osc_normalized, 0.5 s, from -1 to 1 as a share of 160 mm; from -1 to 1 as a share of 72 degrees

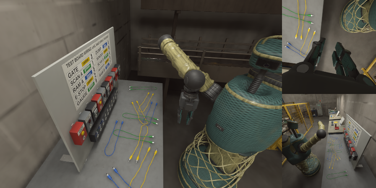R 529 -38 309, 2 2 -100, -77 64 0, 33. Base. Camera 969 321 831, -37 -72 -58, -90 44 2

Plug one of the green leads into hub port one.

[0.038, -0.544, -0.399, 0.018, -0.001, 0.527, 0.41, 0.000, 0.000, 0.000]
